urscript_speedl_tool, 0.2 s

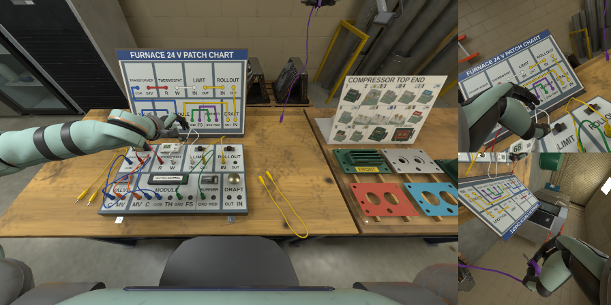R 212 83 510, 18 48 86, -98 0 20, 3, tips 15 27 90, 16 48 92, 5 38 53. L -150 376 358, 35 92 17, 7 16 -98, 36, tips 13 -15 104, 20 -64 105, 5 -64 105. Base. Head 0 49. Camera 585, 0 81 59, 100 0 0

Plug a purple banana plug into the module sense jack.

speedl(in_tool([-0.014, 0.098, -0.144, -0.62, -0.03, -0.32]), a=5) # right
rq_move(255) # right
set_thumb([0.000, 0.000, 0.000]) # right
set_index([0.000, 0.000, 0.000]) # right
set_middle([0.000, 0.000, 0.000]) # right
speedl(in_tool([0.000, 0.000, 0.000, 0.00, 0.00, 0.00]), a=5) # left
rq_move(140) # left
set_thumb([0.000, 0.000, 0.000]) # left
set_index([0.000, 0.000, 0.000]) # left
set_middle([0.000, 0.000, 0.000]) # left
set_base([0.000, 0.000, 0.00])
set_head([0.00, 0.00])
